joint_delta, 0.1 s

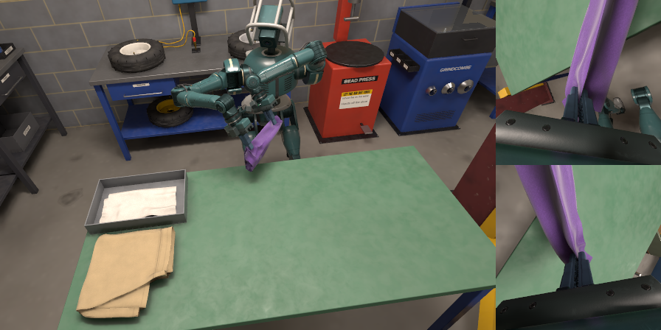R joints 100 55 -83 95 -80 73 -97, 544 -211 993, 34 38 -86, 57 64 51, 3. L joints 129 -14 -106 83 -69 94 46, 394 -76 992, 35 37 -86, -58 -64 -51, 4. Torso joints 288. Base. Camera 1525 -349 1823, -72 9 -69, 17 98 -5

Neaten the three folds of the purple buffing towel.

R503498498505496503518497 L499511501512497495491496
